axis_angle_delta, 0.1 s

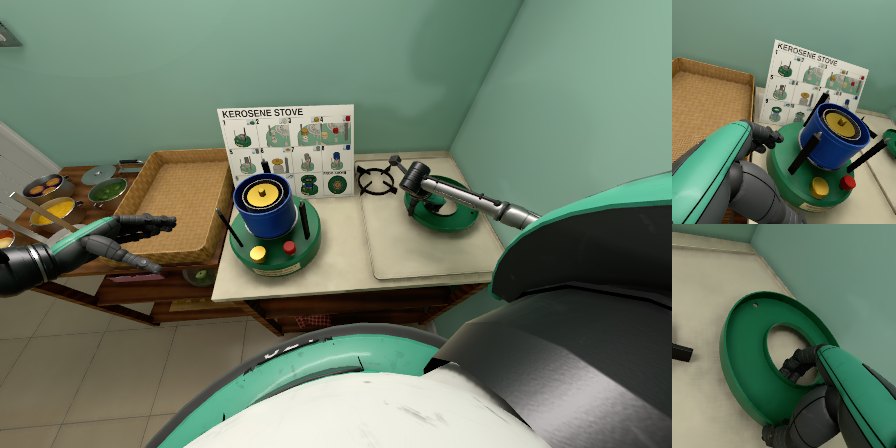R 419 -450 45, 0 0 -100, 11 -99 0, 57, tips 15 12 124, 24 85 125, 6 84 125, -10 41 58, -21 40 53. L 402 217 242, -15 -79 -59, -99 11 10, 96, tips 15 12 123, 21 -106 124, 4 -106 125, -13 -107 122, -28 -104 102. Base. Head -20 54. Camera 78 -26 626, 54 -20 -82, -34 -94 1

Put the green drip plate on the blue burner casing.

right position: 0.9 1.8 4.7; rotation: -0.08 -0.03 1.00 8.4; gripper: 4.3; thumb: 0.4 4.1 -1.1; index: -0.1 -2.2 -0.3; middle: -0.1 -2.1 -0.5; ring: 0.0 0.0 -0.1; little: 0.0 0.0 -0.1
left position: -0.1 0.1 0.0
base: 0.0 0.0 0.0
